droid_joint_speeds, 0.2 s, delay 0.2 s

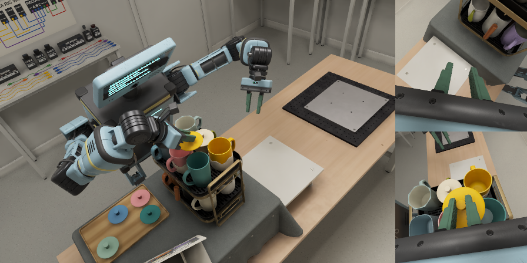R joints 135 24 -71 70 -53 85 -27, 511 -25 595, 1 70 -71, 100 -4 -2, 17. L joints 143 69 -97 102 -57 80 -29, 477 308 454, 24 -52 -82, -91 -42 0, 31. Torso joints 450. Base. Camera 1081 -349 1237, -61 38 -69, 65 74 -16

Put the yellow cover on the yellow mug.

[-0.06, -0.26, -0.10, -0.20, -0.16, -0.24, 0.10, 1.00, 0.00, 0.00, 0.00, 0.00, 0.00, 0.00, 0.00, 0.72, 0.000, 0.000, 0.000, 0.00]
